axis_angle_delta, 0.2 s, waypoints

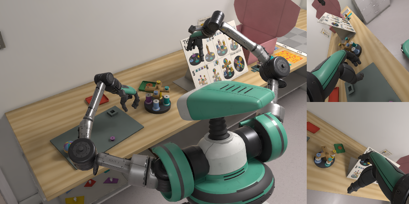R 573 -168 323, 0 0 -100, 100 0 0, 96, tips 15 -12 123, 21 106 124, 4 106 125, -13 107 122, -28 104 102. L 557 179 130, 0 -1 -100, -24 97 -2, 30, tips 15 -25 124, 24 -69 125, 6 -69 125, -10 -41 65, -22 -40 59. Base. Camera -442 521 960, 72 -33 -61, -42 -91 -1

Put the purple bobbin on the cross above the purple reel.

right position: 0.0 0.0 0.0
left position: -1.7 4.5 -1.8; rotation: 0.77 0.62 -0.14 0.5; thumb: 0.0 0.0 0.0; index: 0.0 0.0 0.0; middle: 0.0 0.0 0.0; ring: 0.0 0.1 0.0; little: 0.1 0.0 0.1
base: 0.0 0.0 0.0
